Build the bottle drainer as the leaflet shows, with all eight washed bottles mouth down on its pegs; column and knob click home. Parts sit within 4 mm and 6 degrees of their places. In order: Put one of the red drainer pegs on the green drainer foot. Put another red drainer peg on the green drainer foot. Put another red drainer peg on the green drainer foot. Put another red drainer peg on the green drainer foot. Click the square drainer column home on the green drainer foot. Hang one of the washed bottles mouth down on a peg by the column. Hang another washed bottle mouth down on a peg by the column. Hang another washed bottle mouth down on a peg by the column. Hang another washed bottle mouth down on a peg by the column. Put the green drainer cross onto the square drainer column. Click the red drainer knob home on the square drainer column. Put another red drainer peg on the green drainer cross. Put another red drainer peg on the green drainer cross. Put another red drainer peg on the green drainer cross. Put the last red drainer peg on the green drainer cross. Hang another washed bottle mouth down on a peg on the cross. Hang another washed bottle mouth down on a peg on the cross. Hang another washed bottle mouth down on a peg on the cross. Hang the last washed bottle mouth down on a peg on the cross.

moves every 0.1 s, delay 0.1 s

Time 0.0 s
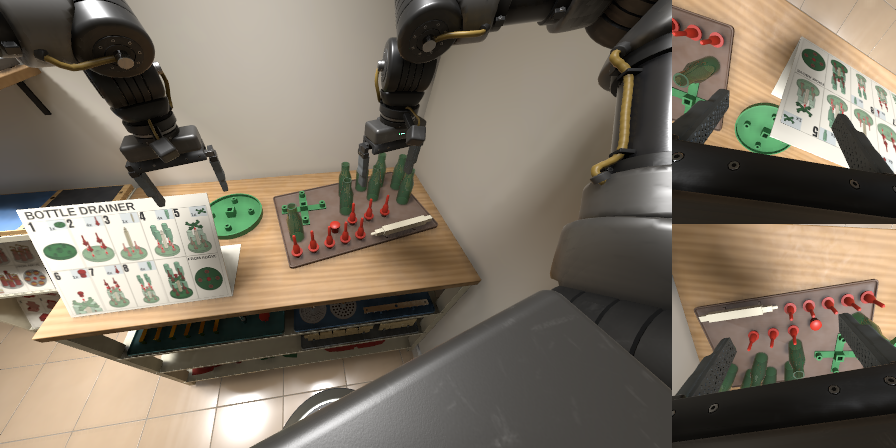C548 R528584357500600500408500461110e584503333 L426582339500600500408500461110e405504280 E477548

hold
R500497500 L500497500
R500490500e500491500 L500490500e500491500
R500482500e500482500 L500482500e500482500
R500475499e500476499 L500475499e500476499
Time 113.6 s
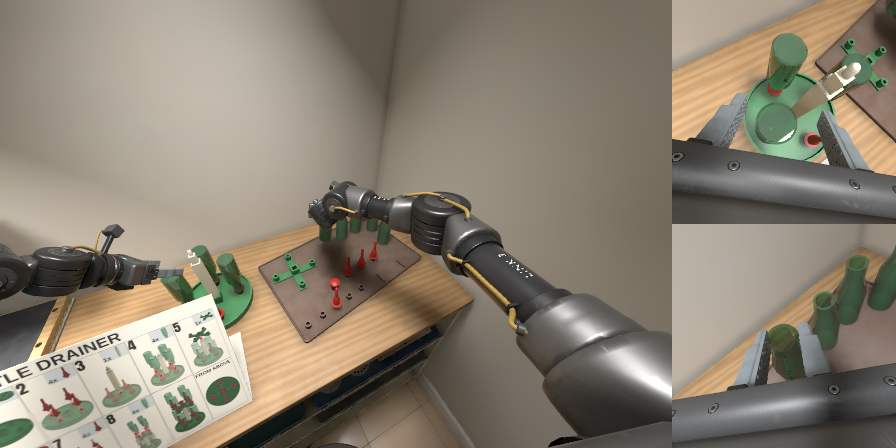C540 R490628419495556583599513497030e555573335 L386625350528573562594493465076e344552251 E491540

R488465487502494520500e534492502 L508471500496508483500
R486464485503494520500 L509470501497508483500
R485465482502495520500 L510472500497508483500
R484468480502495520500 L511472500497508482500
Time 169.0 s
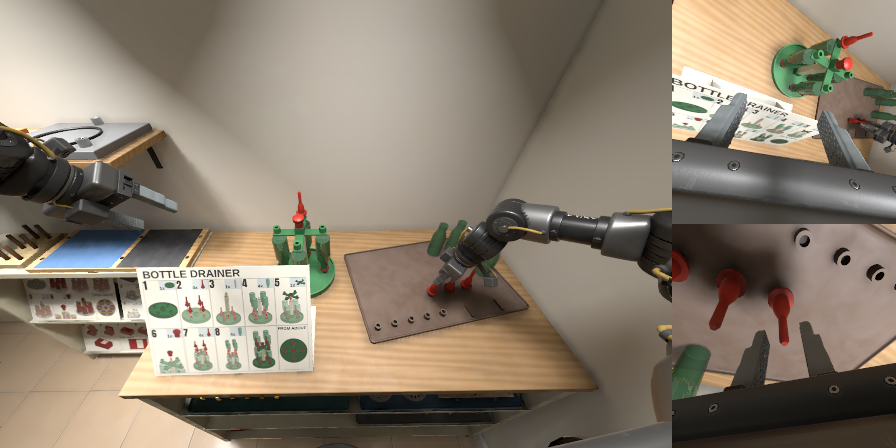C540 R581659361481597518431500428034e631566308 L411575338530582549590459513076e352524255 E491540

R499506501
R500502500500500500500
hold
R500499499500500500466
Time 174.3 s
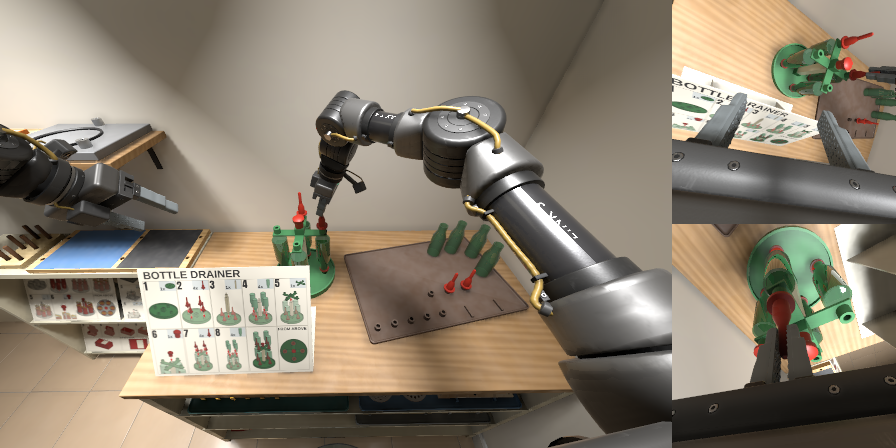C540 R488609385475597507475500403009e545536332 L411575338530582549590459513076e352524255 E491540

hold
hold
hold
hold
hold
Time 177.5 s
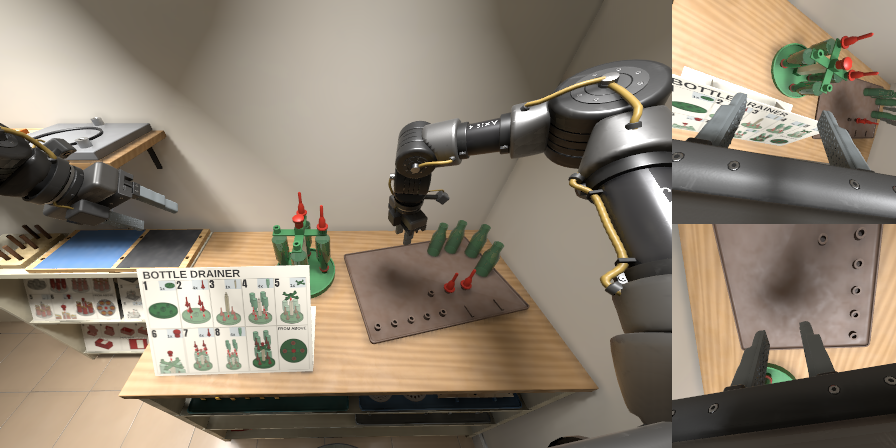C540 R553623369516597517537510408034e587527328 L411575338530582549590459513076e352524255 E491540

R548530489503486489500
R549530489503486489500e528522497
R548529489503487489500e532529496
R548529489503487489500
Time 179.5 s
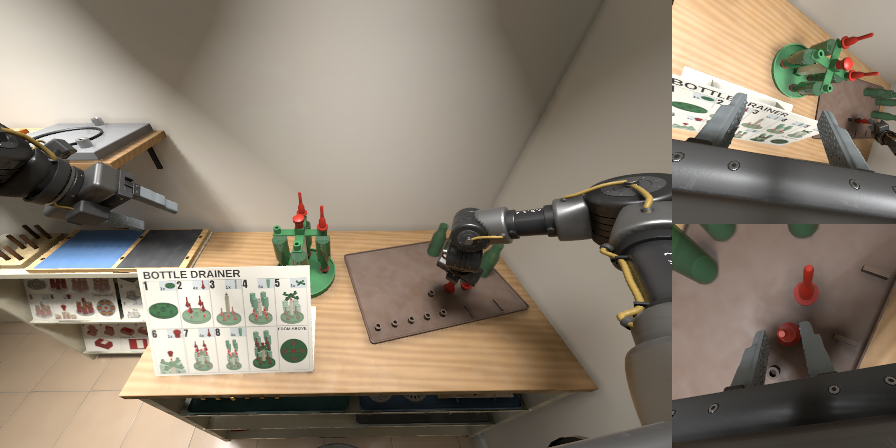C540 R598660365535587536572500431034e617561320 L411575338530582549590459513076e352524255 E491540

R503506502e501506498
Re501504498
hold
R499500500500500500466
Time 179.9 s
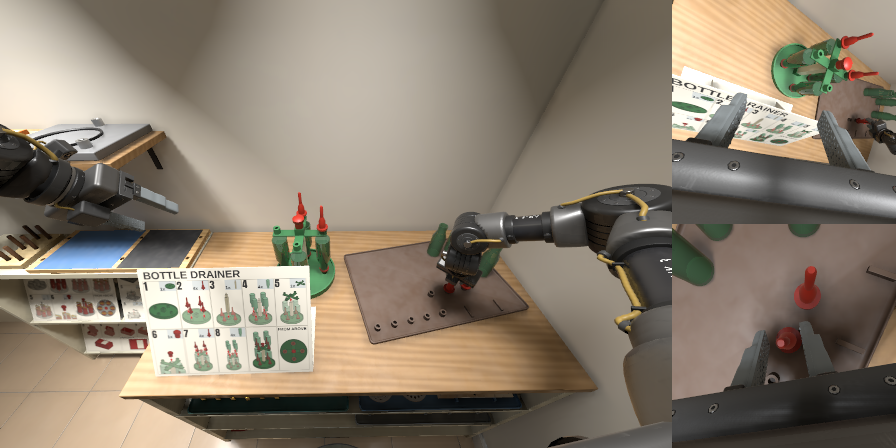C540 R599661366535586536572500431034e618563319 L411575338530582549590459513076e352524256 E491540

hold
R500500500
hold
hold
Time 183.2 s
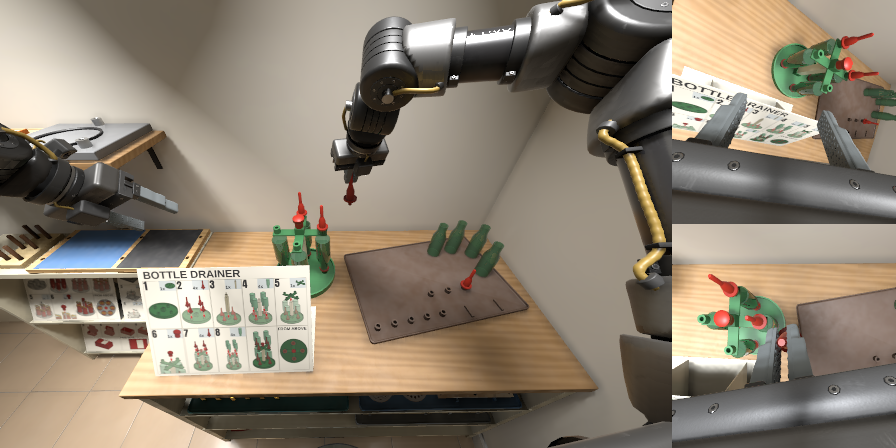C540 R502577380486587547595499531009e566506321 L411575338530582549590459513076e352524255 E491540

R440503507500486501500
R441507507500485500500
R442512508501485500500
R444518508501486501500
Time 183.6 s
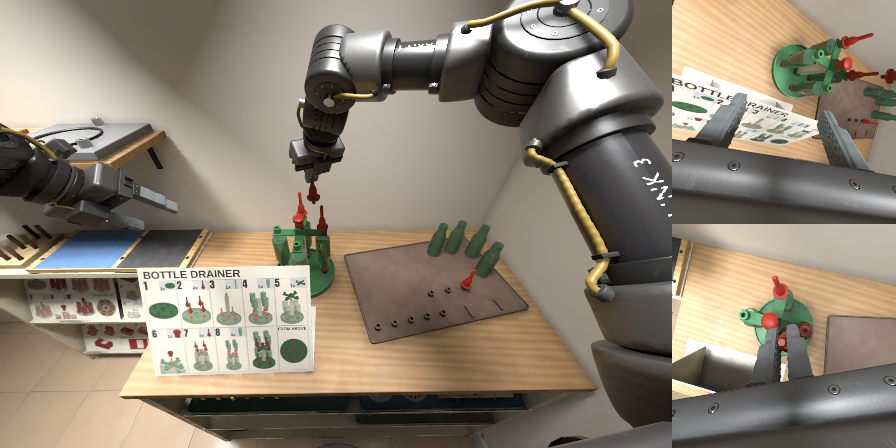C540 R477579383476587543587499550009e548512323 L411575338530582549590459513076e353524256 E491540

R446523507501486501500
R452530506500486501500
R460535505500487500500
R471537504501490500500
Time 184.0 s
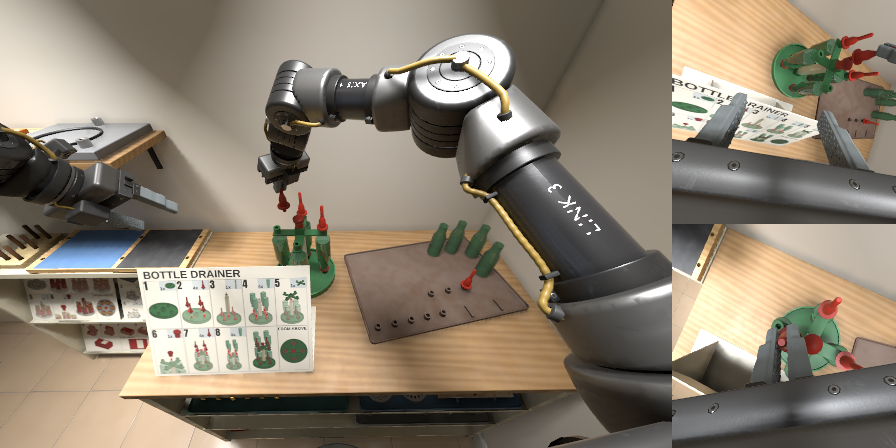C540 R455593385467587537574500567009e531523324 L411575338530582549590459513076e353524255 E491540

R481534502501492500500
R492526501
R498516501
R501507500500500501500
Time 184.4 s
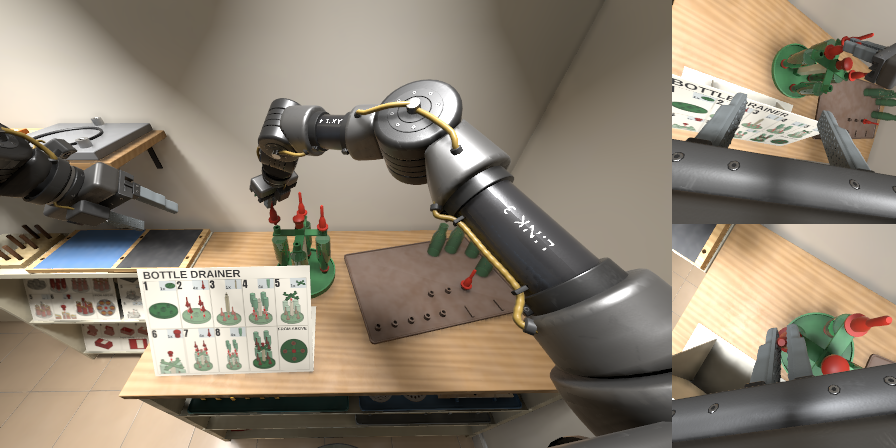C540 R451602386465587535570499571009e526531325 L411575338530582549590459513076e353524255 E491540

hold
hold
hold
R501500501
hold
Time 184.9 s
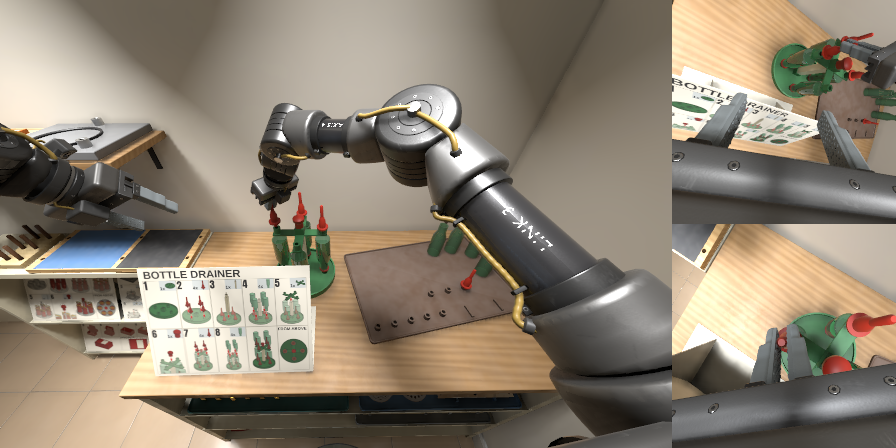C540 R451603386464586535570500571009e527532326 L411575338530582549590459513076e353524256 E491540

R501502501
R501504501
R501505501
R500506500
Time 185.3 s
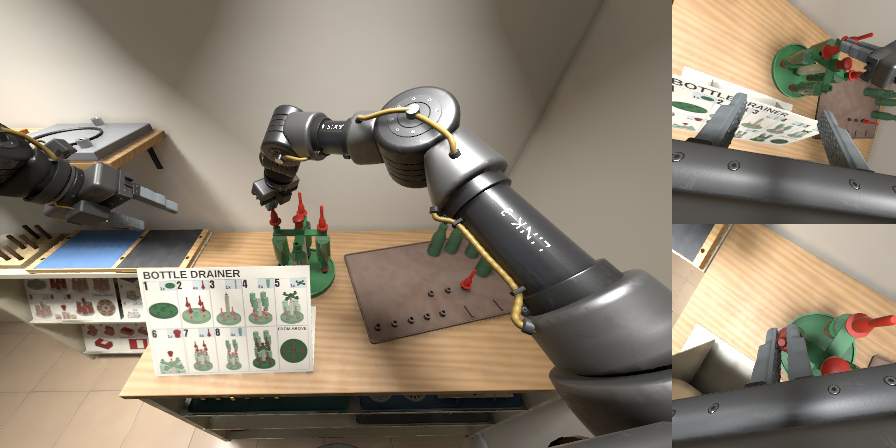C540 R452604386464587535570500571009e527533326 L411575338530582549590459513076e352524255 E491540

R500506500
R500506500
R501506500
R501506500
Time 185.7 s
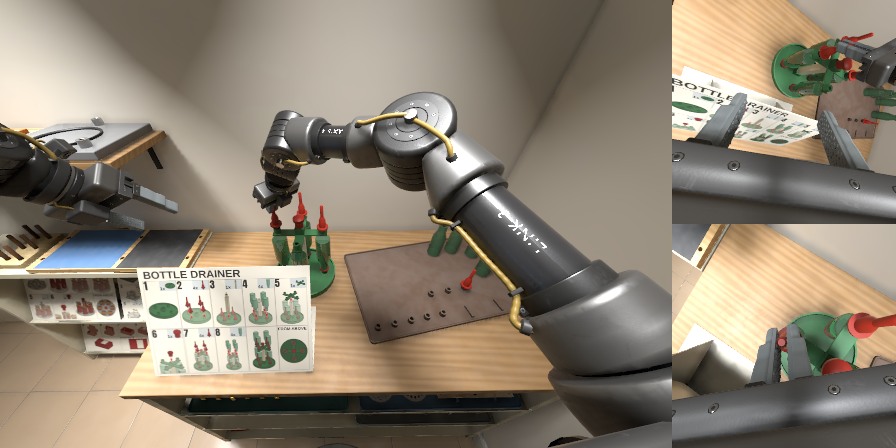C540 R452607386464587535570500571009e527534326 L411575338530582549590459513076e353524255 E491540

R500505500
R500505500
R500504499
hold
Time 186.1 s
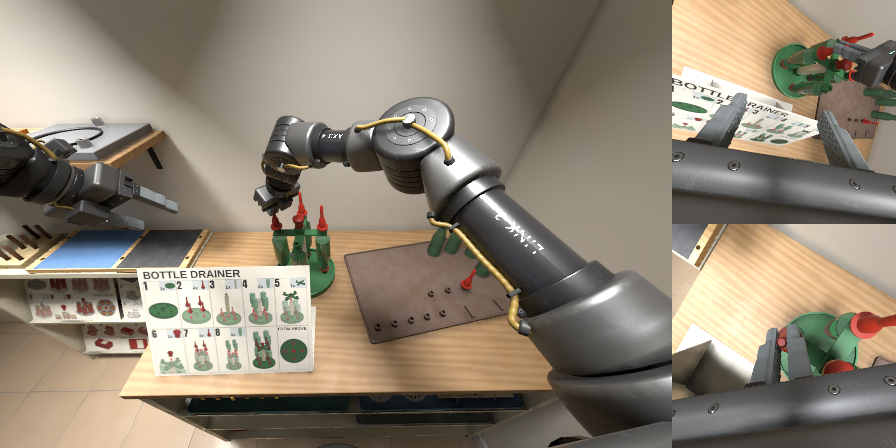C540 R452609386464587535570500571009e527536327 L411575338530582549590459513076e353524255 E491540

hold
R500500500500500500525
hold
hold
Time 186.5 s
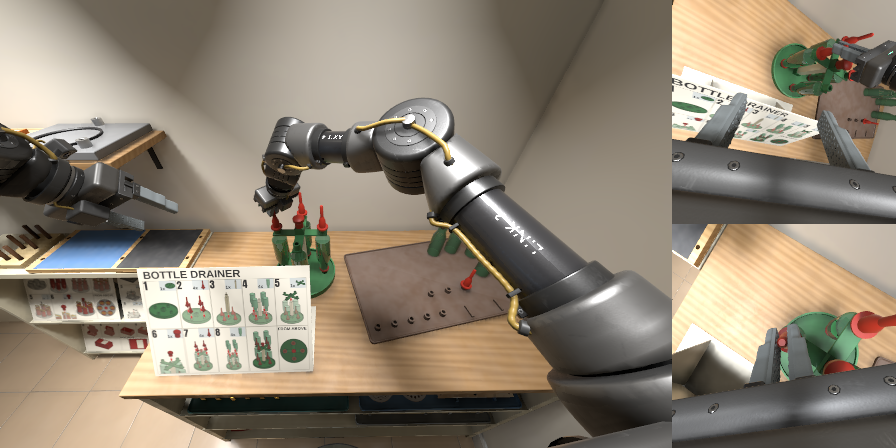C540 R452609386464586535570500571024e527536327 L411575338530582549590459513076e352524256 E491540

hold
R501499499
R502495498
R505490496
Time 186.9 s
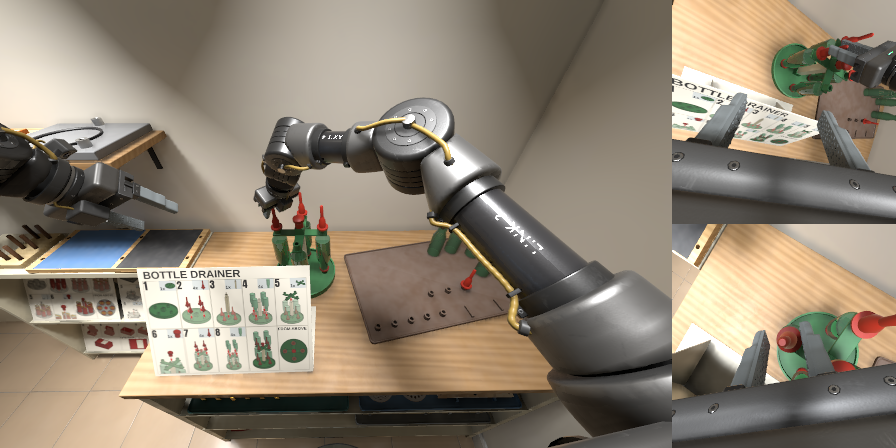C540 R452608386464587535570500571034e527535327 L411575338530582549590459513076e353524255 E491540

R510483493
R517478491499501500500
R529477490499503500500
R540480490498504499500
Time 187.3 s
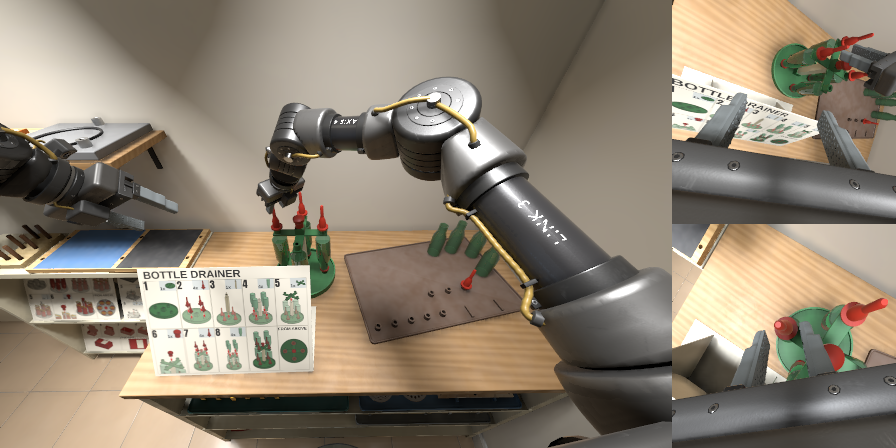C540 R461599382465587536572500569034e536528328 L411575338530582549590459513076e353524256 E491540

R550487492498505499500
R556493493497507499500e549484503
R560499494497508499500e550487501
R561502494497508499500
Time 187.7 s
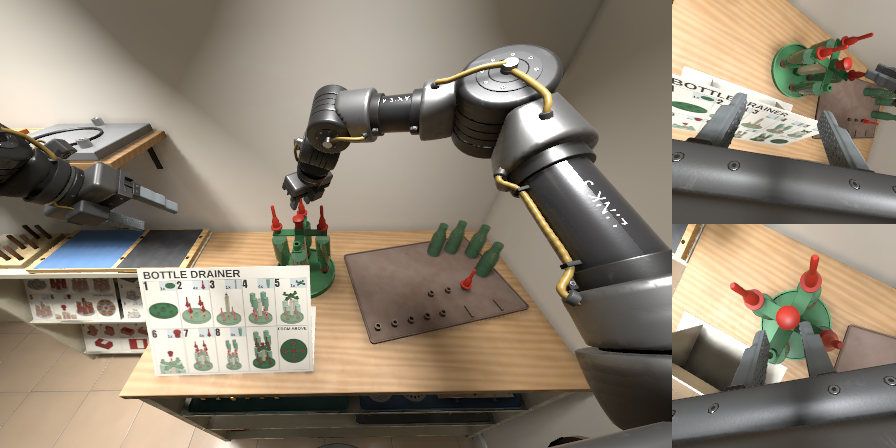C540 R480597379469588536578501563034e556521329 L411575338530582549590459513076e352524255 E491540

R560504494497507498500
R560504494497507498500
R560505494497508499500
R560507493497508499500
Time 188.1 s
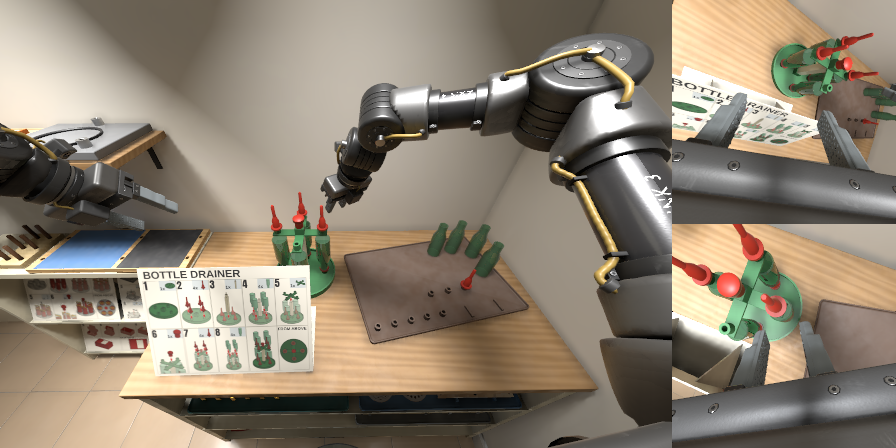C540 R508599377475590536585502553034e577520328 L411575338530582549590459513076e353524255 E491540

R560508493497508499500e545501490
R559509494497507498500e542501488
R559510494497507498500e542504487
R558511494497507499500e542507486
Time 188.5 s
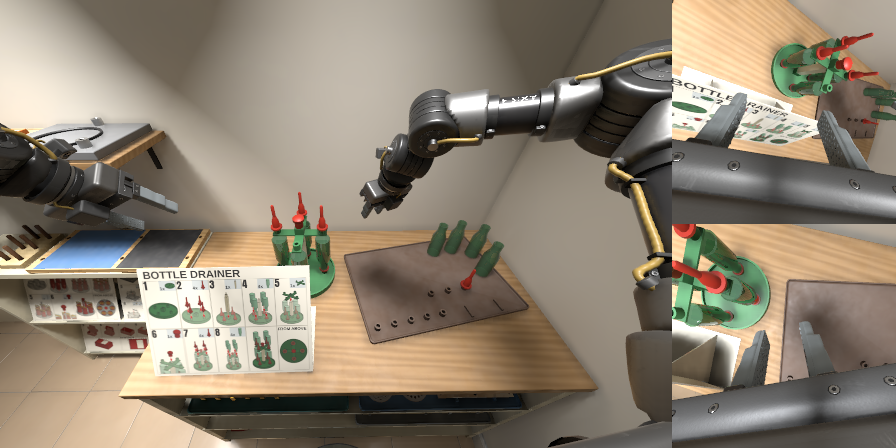C540 R532602374481592535590502544034e596521323 L411575338530582549590459513076e352524256 E491540

R558512494497508499500
R558513494497508499500
R557514493497508499500
R558515494497508498500
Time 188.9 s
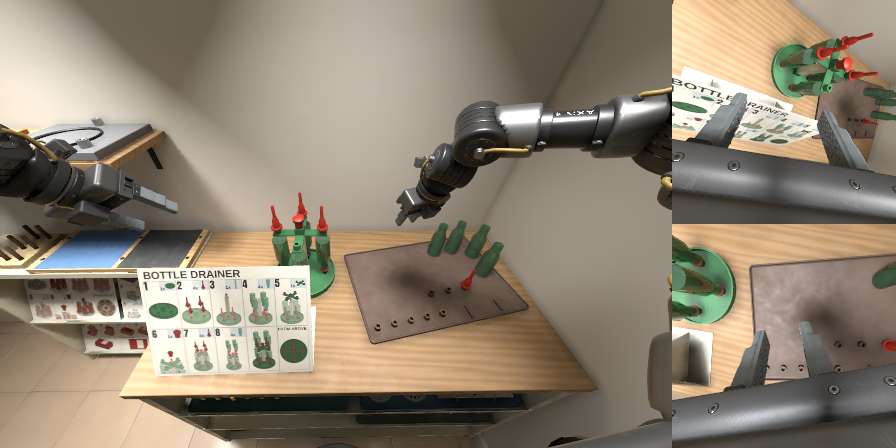C540 R553607372485593534594503535034e613526316 L411575338530582549590459513076e352524255 E491540

R557517494497507498500e533512480
R555519494498507499500
R555522493498508499500e532523480
R555524493497508498500e530526481
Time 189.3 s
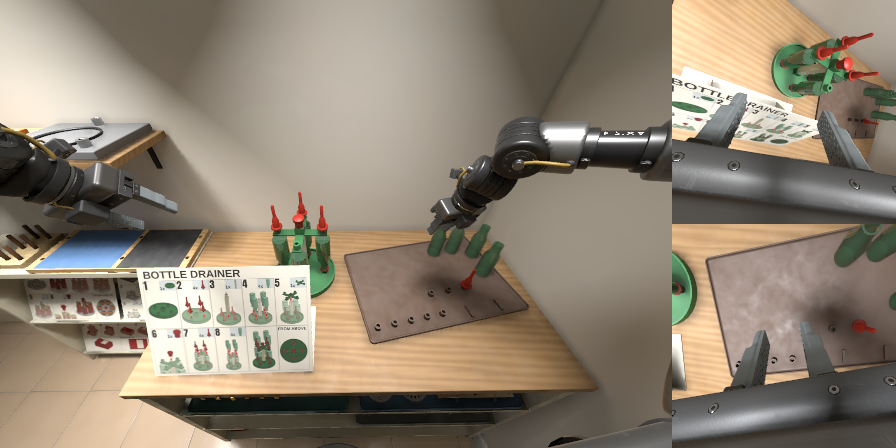C540 R576615369490594532597503524034e627532307 L411575338530582549590459513076e353524256 E491540

R554527494497508498500e527529482
R551529495498508499500e523529483
R548534495498508499500e519524484
R544537495498507499500
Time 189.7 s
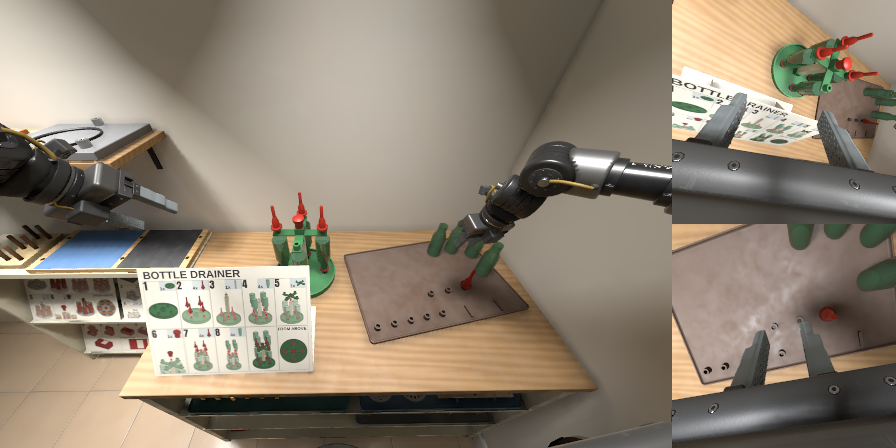C540 R598627367494596529599502513034e636544300 L411575338530582549590459513076e352524255 E491540

R538541496498507498500
R532543496498507498500
R523540499498505499500e503522499
R516534501499504500500
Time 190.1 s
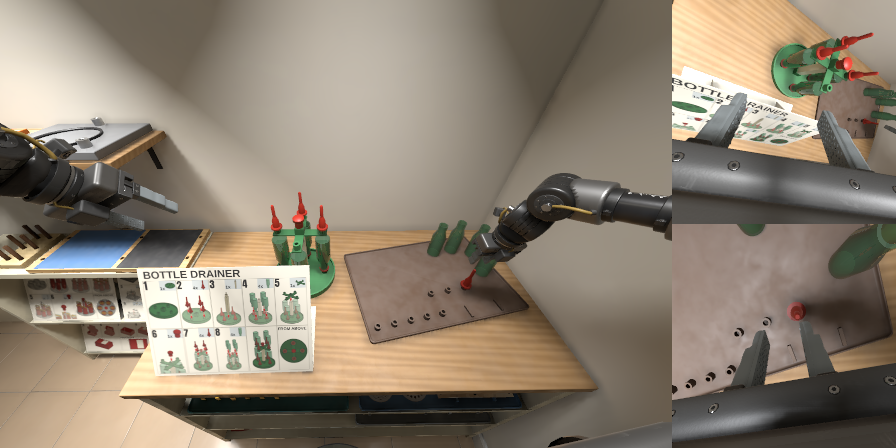C540 R612646366499597526600500504034e639552298 L411575338530582549590459513076e352524255 E491540

R509524501
R503514501
R500506501
hold
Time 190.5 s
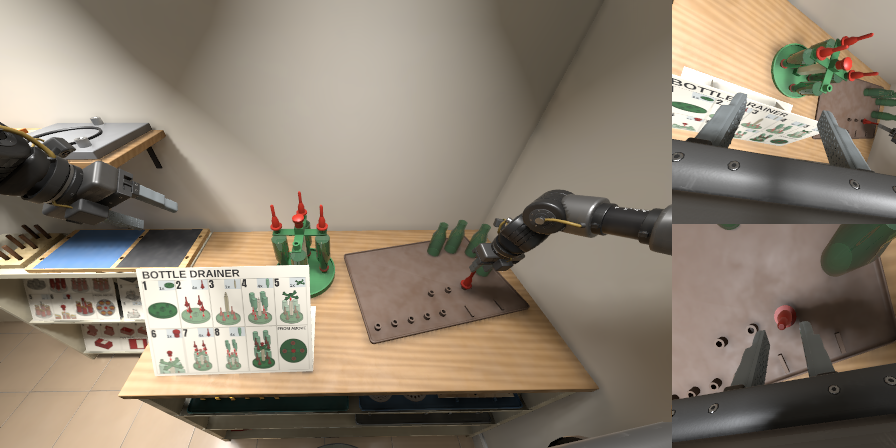C540 R614651366499597526600500502034e638556299 L411575338530582549590459513076e352524255 E491540

hold
hold
R500504501
R500509502
R499517504500500499500
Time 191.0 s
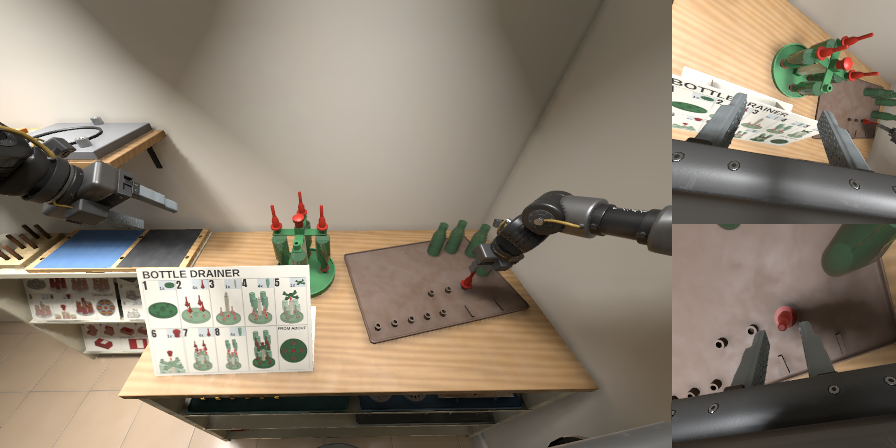C540 R614653367499597526600500502034e638557300 L411575338530582549590459513076e352524256 E491540

R499522506
R499520505
R499514503
R499507501
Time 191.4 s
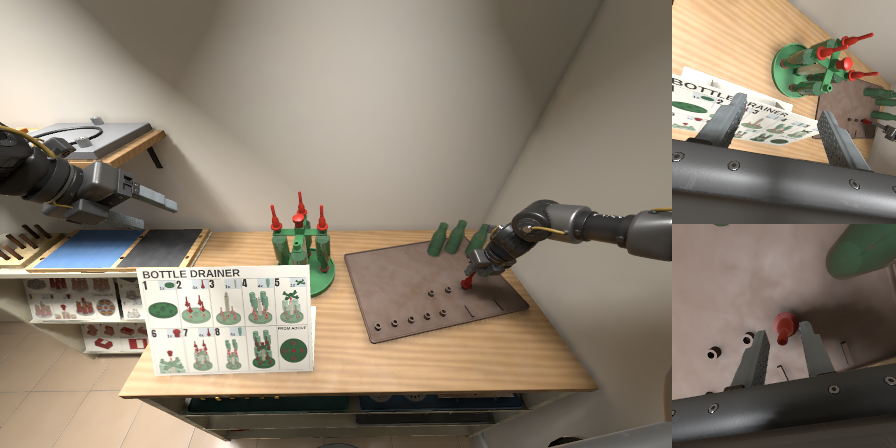C540 R613660368500597525600499502034e635560303 L411575338530582549590459513076e353524255 E491540

hold
hold
R500499500500500500466
hold
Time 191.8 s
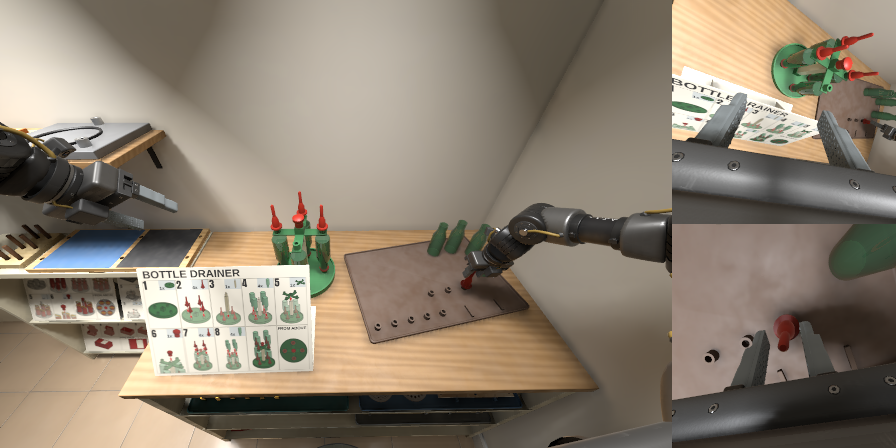C540 R613661369500597526600499502034e635561304 L411575338530582549590459513076e352524256 E491540

hold
hold
hold
hold
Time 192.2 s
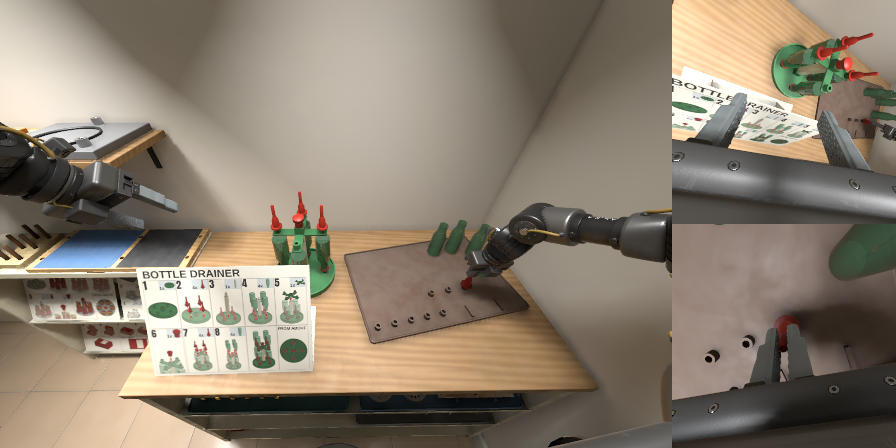C540 R613661369500597526600499502009e635561304 L411575338530582549590459513076e352524255 E491540

hold
R500496500
R500489500
R499479500
R497471500
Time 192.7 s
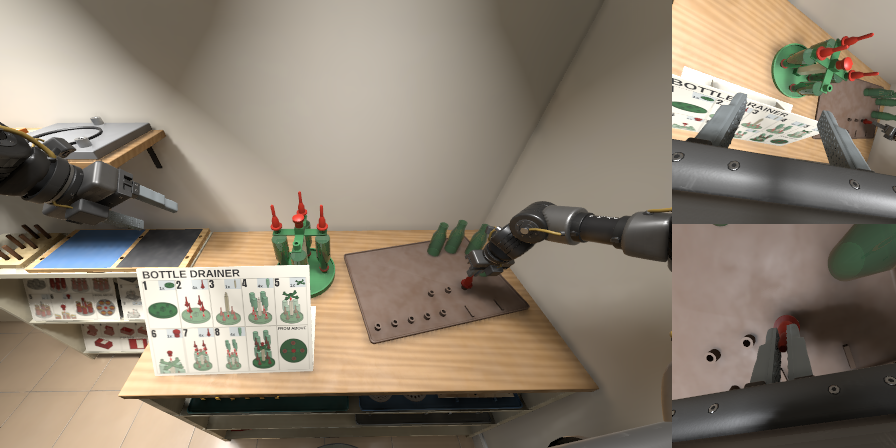C540 R613658369500597526600499502009e636559302 L411575338530582549590459513076e352524255 E491540

R489466499500499500500
R479465499500497500500
R465469500500495500500e492481508
R454473501499493500500e485483516
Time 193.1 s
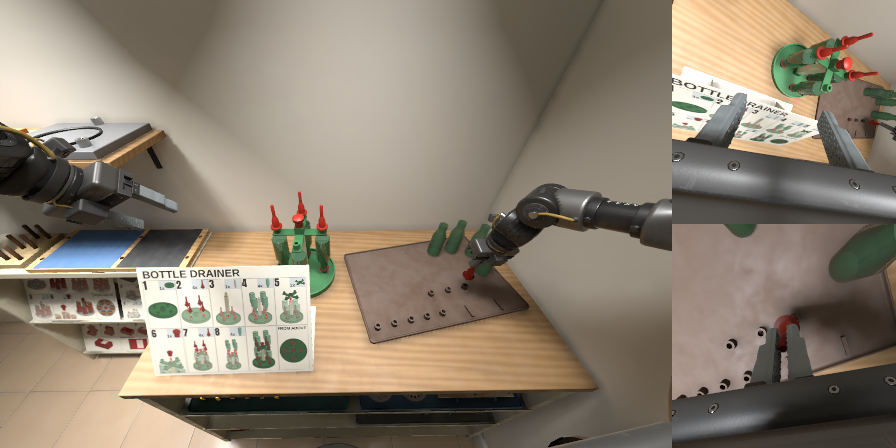C540 R607645369499596527600500505009e635552303 L411575338530582549590459513076e352524256 E491540

R448476501499492500500e481486520
R446478500499491500500e479485520
R445477499500491500500
R446476499500491500500
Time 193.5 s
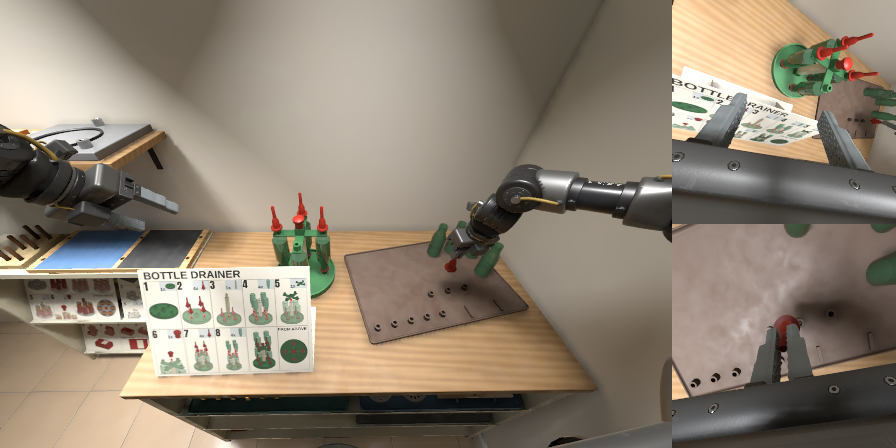C540 R583634369496597526598499518009e627546311 L411575338530582549590459513076e352524255 E491540

R447475500500492500500
R447476500499492500500
R446475500500492500500
R446476500500491500500
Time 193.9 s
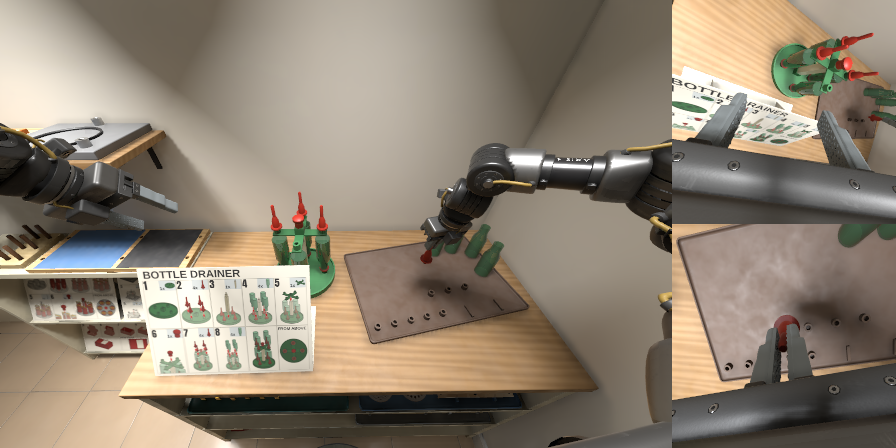C540 R564625369493597525596499528009e614540320 L411575338530582549590459513076e352524256 E491540

R446476500500491500500e463480517
R446475499499491501500
R446475499500492501500
R446476499500492500500
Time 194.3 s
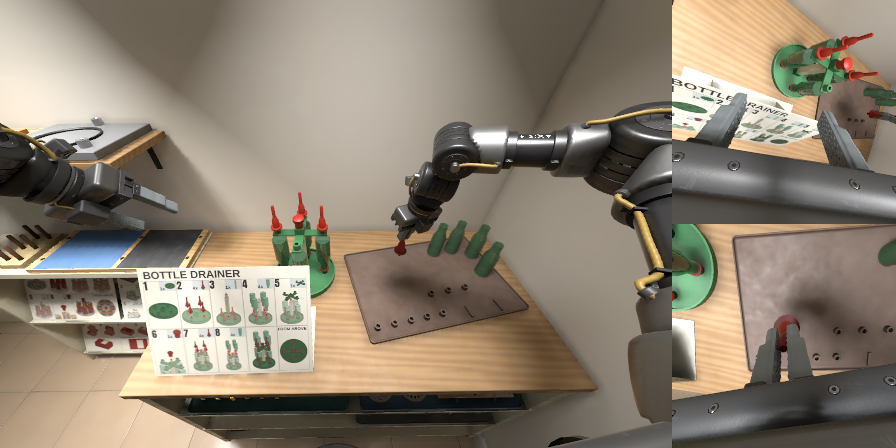C540 R542615369490597523592500540009e599533326 L411575338530582549590459513076e352524256 E491540

R446476500500491500500
R446476500500491500500
R446477500500492500500e454483505
R445479499500492500500e453485503
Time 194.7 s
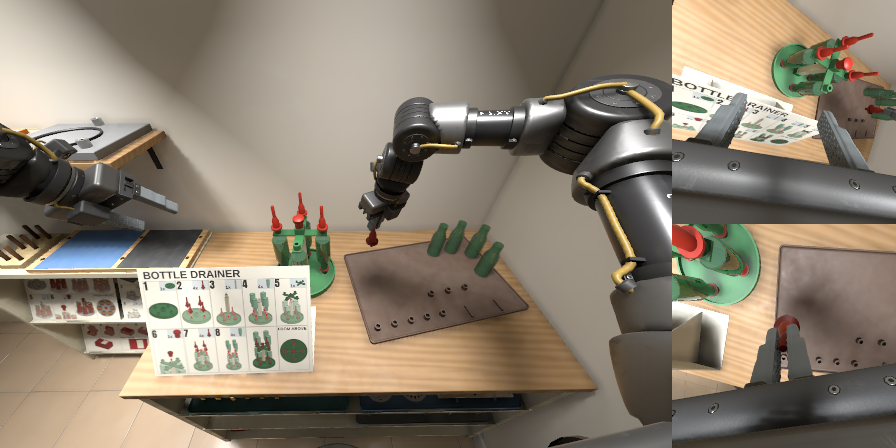C540 R519606368488597522586499551009e580526329 L411575338530582549590459513076e352524255 E491540

R445480499500491501500e452487501
R444481500501491501500
R444484500501492500500
R444488500500492500500
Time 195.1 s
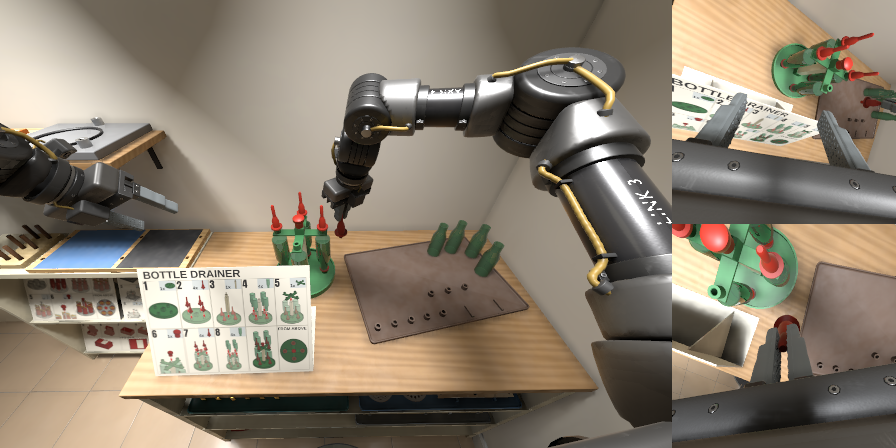C540 R496597368485597520579500561009e559521329 L411575338530582549590459513076e352524256 E491540

R447497499500492500500
R451505499500492501500
R463514500501494501500
R475518500501496500500
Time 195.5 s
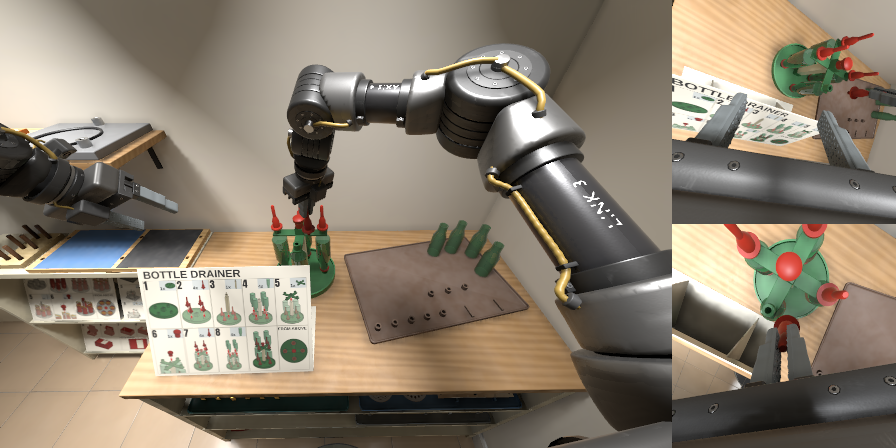C540 R475597368482597518572500569009e541524327 L411575338530582549590459513076e353524256 E491540

R487517500
R495511500
R500506500
hold
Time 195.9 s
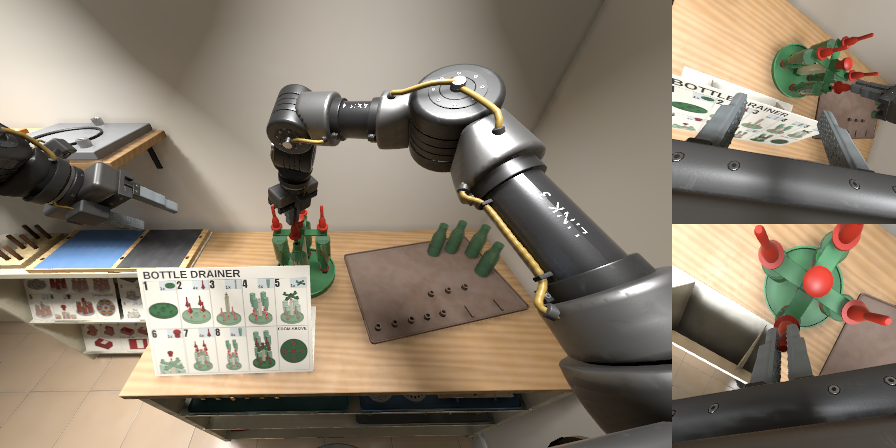C540 R470603368482597518570499571009e537527328 L411575338530582549590459513076e353524255 E491540

hold
hold
hold
R501500499
R501501499
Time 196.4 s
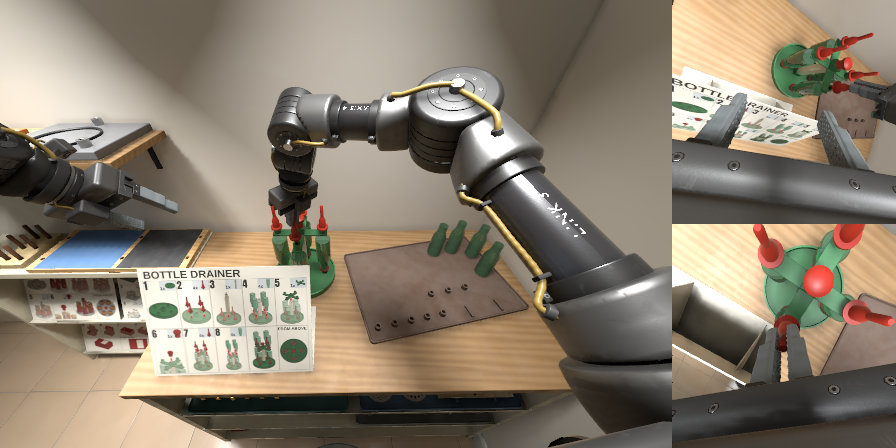C540 R470603368482597519570499571009e537527328 L411575338530582549590459513076e353524255 E491540

R501504498499500501500
R501505499
R501506499
R500506500
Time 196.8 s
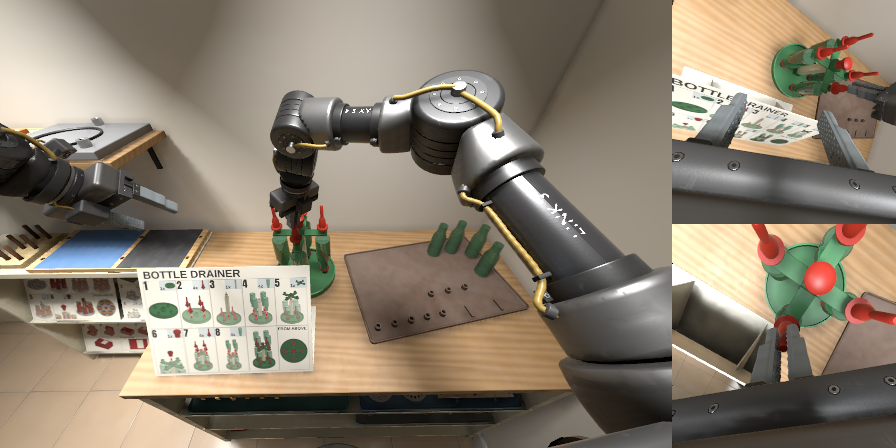C540 R470605368481597518570500571009e538528328 L411575338530582549590459513076e352524255 E491540

R500506499
R500506499
R500506500
R500505500
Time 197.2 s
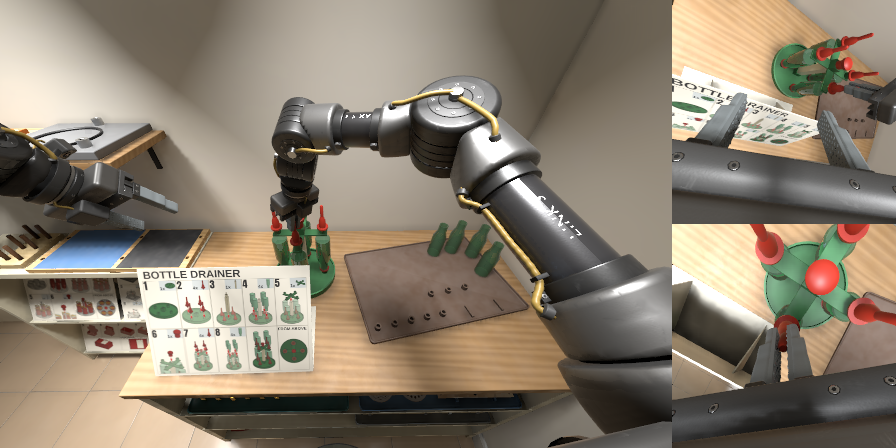C540 R470608368481597518570500571009e538530329 L411575338530582549590459513076e352524255 E491540

R501504500
R501503500
hold
hold
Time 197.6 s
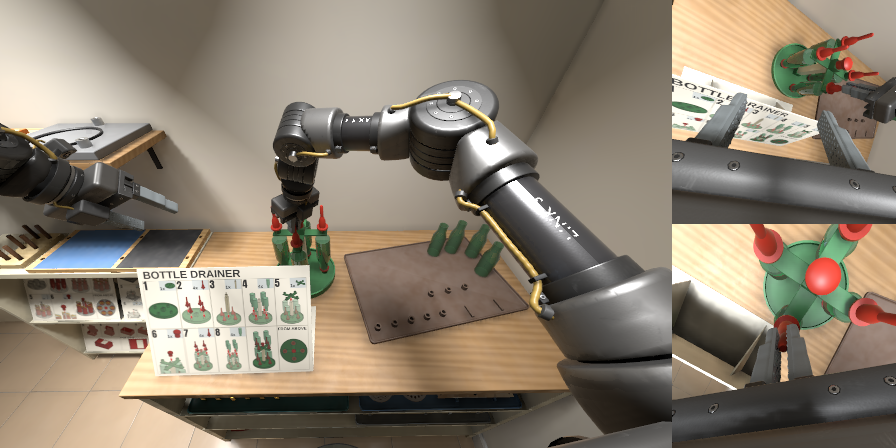C540 R470609368481597518570501571009e538531329 L411575338530582549590459513076e352524255 E491540

hold
R500500499500500500526
hold
hold
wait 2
